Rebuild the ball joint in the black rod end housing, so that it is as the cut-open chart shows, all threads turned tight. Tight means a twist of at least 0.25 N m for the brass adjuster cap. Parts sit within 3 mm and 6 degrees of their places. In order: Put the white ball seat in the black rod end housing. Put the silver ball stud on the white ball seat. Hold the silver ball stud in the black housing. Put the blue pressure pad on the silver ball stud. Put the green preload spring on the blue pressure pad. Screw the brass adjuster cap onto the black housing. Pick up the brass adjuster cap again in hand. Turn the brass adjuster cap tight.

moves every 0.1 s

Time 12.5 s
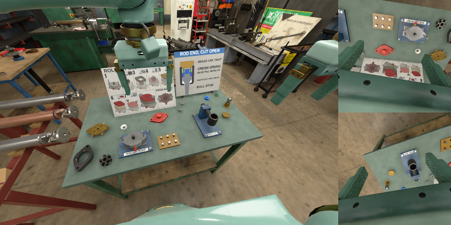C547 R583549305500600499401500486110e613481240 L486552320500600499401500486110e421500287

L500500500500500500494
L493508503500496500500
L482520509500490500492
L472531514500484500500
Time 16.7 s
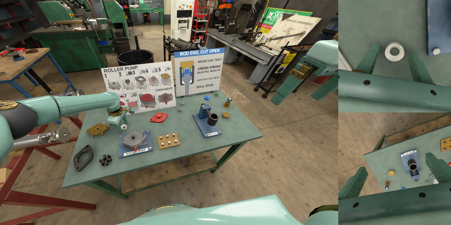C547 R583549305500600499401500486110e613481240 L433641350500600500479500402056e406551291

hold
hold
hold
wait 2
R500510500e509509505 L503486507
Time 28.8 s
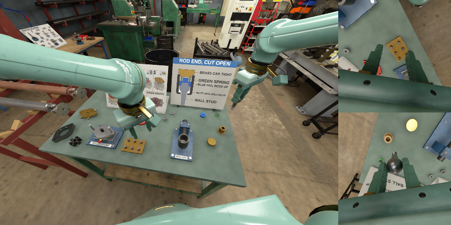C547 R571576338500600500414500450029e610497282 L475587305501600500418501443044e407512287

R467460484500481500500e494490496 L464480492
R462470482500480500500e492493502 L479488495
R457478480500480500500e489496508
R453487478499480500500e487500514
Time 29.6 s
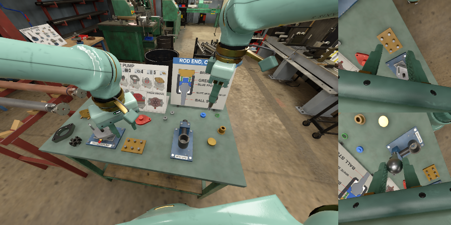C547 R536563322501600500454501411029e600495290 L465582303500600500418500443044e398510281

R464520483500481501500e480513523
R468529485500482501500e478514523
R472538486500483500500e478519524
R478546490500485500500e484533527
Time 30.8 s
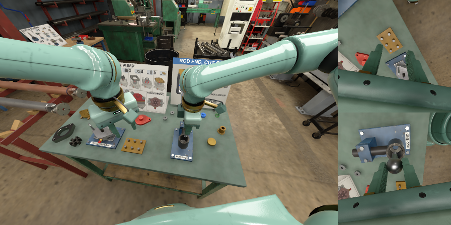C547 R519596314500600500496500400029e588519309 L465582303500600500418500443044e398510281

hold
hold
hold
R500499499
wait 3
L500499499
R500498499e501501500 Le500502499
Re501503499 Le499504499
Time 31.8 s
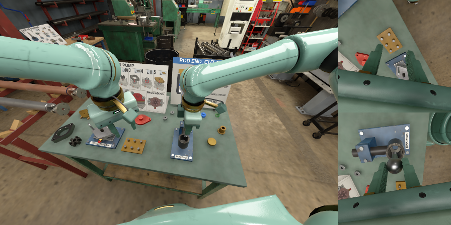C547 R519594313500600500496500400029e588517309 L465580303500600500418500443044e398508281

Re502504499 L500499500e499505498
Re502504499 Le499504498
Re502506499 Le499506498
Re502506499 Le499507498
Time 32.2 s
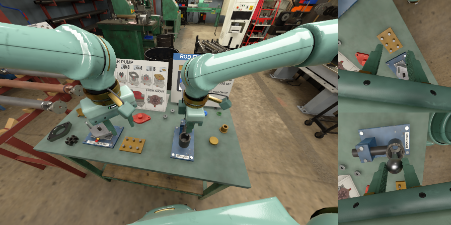C547 R519588311500600500496500400029e589513306 L465574301500600500418500443044e398504278

Re502507499 L500499499e499509498
R500498500e502507499 Le499509498
Re502508499 Le500509498
Re502508499 Le500509498
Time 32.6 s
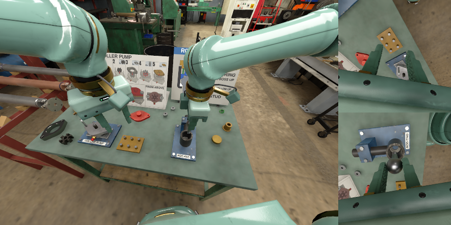C547 R520579309500600500496500400029e591508303 L466565298500600500418500443044e398499274

Re501508499 Le500509498
Re501508499 Le500509498
Re501509499 L500500499e500510498
Re501510499 Le500511498
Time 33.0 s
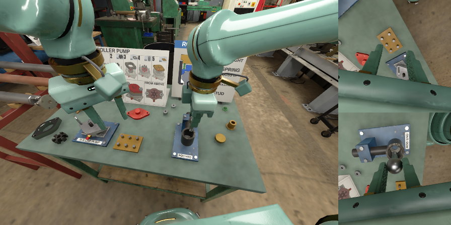C547 R520570305500600500496500400029e592503299 L466556294500600500418500443044e398495269

R500500499e501510499 Le500511498
Re501510499 Le501510498
Re501508499 Le501509499
Re501507499 L500501499e501508500
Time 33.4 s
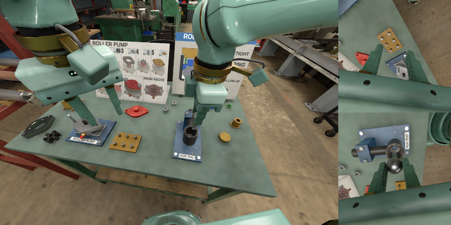C547 R521562301500600500496500400029e593498295 L467548290500600500418500443044e399491265

Le501506500
R500500499
R500500500
hold
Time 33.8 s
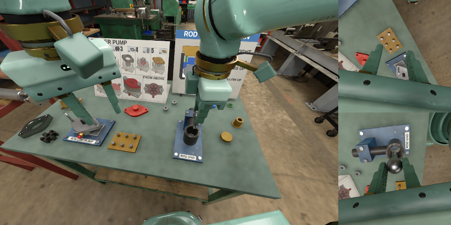C547 R521560300500600500496500400029e593498294 L467546289500600500418500443044e399490264

hold
hold
hold
R503499500500501500500 B499500503
R506499501 B498501507
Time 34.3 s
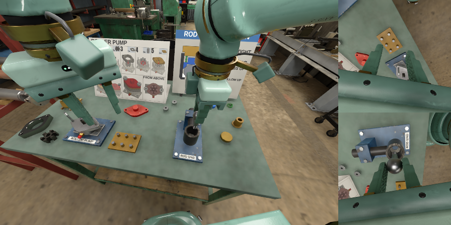C547 R521560301500600500496500400029e593498294 L467546290500600500418500443044e399490264

R509499501500502500500 B497502511
R512500502500503500500 B495503515
R515500503500504500500 B494503518
R517499502500504500500e515506493 B494503520
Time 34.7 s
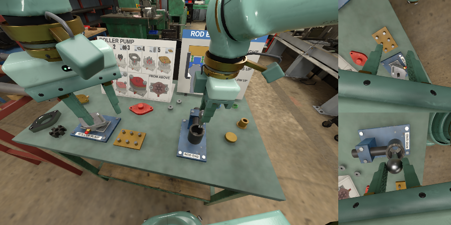C547 R526560302499600500492500400029e598499292 L467546290500600500418500443044e399490264

R517499503500504500500e515507493 B493503521
R517499503500505500500e516506492 B493504522
R516499502500504499500 B493504521
R515499501500504499500 B494503519
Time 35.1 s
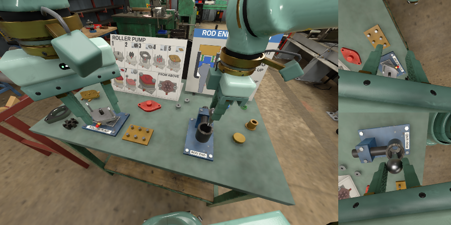C547 R533559303499600500486500401029e605501288 L467545289500600500418500443044e399490263

R514500502500503500500 B495502517
R512499502500503500500 B496502514
R507499501 B497502509
R503499499 B498501505
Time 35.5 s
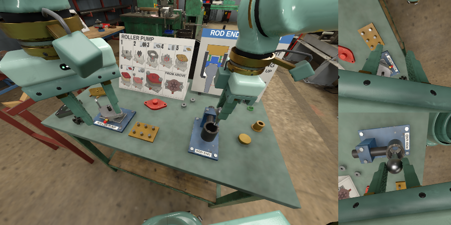C547 R538559303500600500482500402029e608502286 L467545289500600500418500443044e399490263

hold
hold
hold
hold
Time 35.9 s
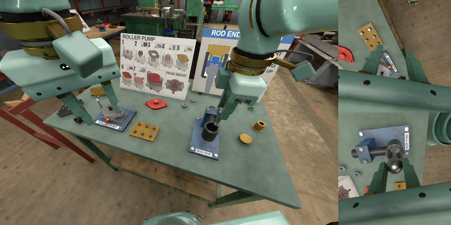C547 R538560303500600500482500402029e608502285 L467545289500600500418500443044e399490263

R499500499
R498506500
R496514501
R496522501
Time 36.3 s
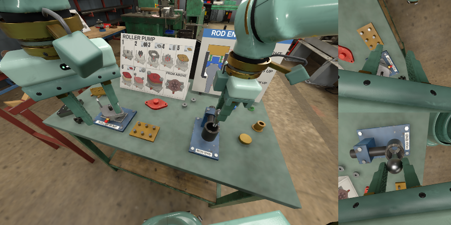C547 R537562304500600500482500402029e608503287 L467545289500600500418500443044e399490264

R498527500
R500525499e501514508
R500520499e501513507
R500511500
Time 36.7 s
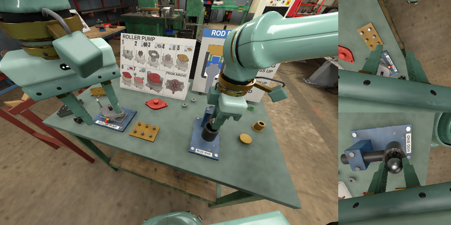C547 R537573304500600500482500402029e607508290 L467545289500600500418500443044e399490263

hold
hold
hold
R500502499
R500505500
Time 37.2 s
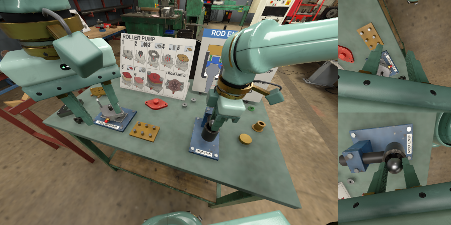C547 R537574304500600500482500402029e607508291 L467545289500600500418500443044e399490263

R500507500
R500506499
hold
hold
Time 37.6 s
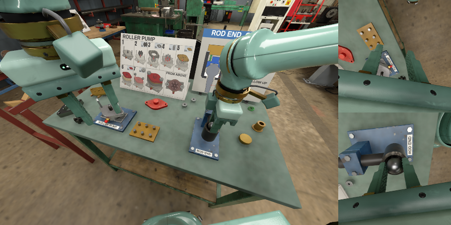C547 R537577304500600500482500402029e607510291 L467545289500600500418500443044e399490263

hold
R500500500500500500510
hold
hold
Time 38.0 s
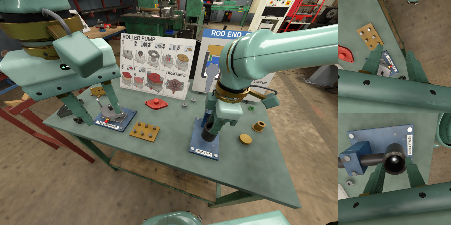C547 R537577304500600500482500402039e607510291 L467545289500600500418500443044e399490264

hold
hold
hold
R510493503 L511510505496497495500
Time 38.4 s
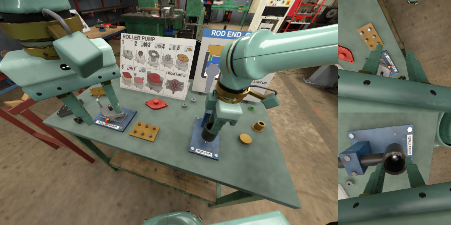C547 R537577304500600500482500402039e607510291 L467545289500600500418500443044e399490264

R522487507 L523520510492493490500
R536488514e529511478 L530527514489491488500
R546494518e532519475 L531527515488491487500
R551498521e531523474 L531528515488491486500
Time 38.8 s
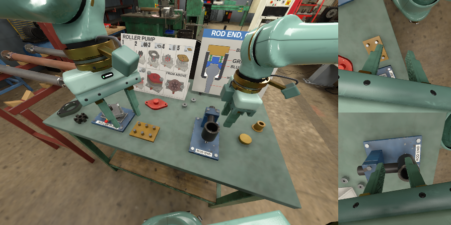C547 R550573309499600500482499402039e618514283 L478555294516598486425503434044e402498274

R550499523 L531528515489491486500
R547499528 L531527515489491486500
R544499534 L531527516488491486500
R538499541 L531527516488490486500
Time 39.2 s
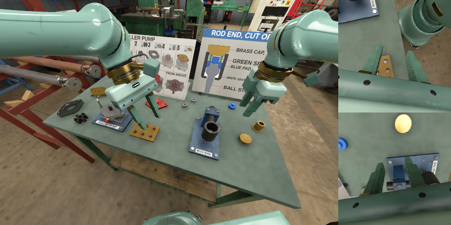C547 R569573320499600499482499402039e626520275 L490566301536589473434504425044e405512284

R532500545e495505510 L531527516489490486500
R525501549 L531527516489490486500e508549516
R519503551 L531527515489490486497e509554514
R515512550e480495524 L531528512489490486500e508557509
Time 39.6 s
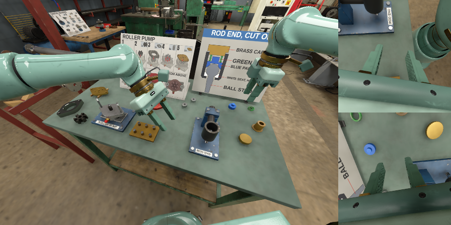C547 R581573340499600499482499402039e622521281 L503577307556575466446502416042e410531290

R513522546e479495524 L530528508491489486500e507553504
R511534536e481499521 L530529502493487486500
R507543524e485503517 L529529499494486486500
R504542513e491505510 L526528497495487488500
